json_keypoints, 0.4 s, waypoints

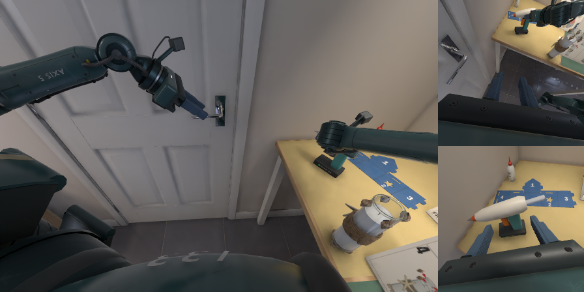R 669 -146 161, 70 -37 -61, -44 -90 3, 76. L 439 253 320, 45 -54 -71, -76 -65 1, 32. Base. Camera 103 36 565, 65 32 -69, 44 -90 0
{"right": {"points": [584.7, -101.9, 234.5, 690.0, -102.9, 159.8, 648.3, -188.7, 163.1]}, "left": {"points": [384.4, 318.0, 404.8, 419.3, 236.5, 319.9, 458.6, 269.9, 319.6]}, "base": [0.0, 0.0, 0.000]}

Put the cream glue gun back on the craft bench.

{"right": {"points": [576.9, -98.2, 286.3, 682.0, -99.2, 211.2, 640.2, -185.1, 214.7]}, "left": {"points": [384.4, 317.9, 404.9, 419.3, 236.4, 320.0, 458.6, 269.9, 319.7]}}
